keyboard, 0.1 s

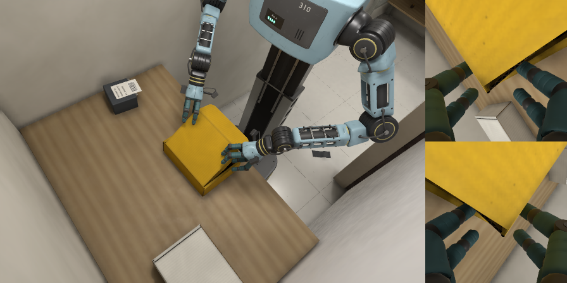R 25 971 665, -14 74 -66, 2 -67 -75, 45, tips 18 -30 131, 19 31 131, -19 30 131, -19 -30 131. L 182 970 486, -67 74 -4, 74 67 -12, 44, tips 19 30 131, 19 -30 131, -19 -30 131, -19 30 131. Base. Camera 1129, 11 86 50, 99 -12 0

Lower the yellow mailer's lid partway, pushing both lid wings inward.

R> a8 r14 i2 l2 x3 L> a1 r14 s8 i2 l2 x5
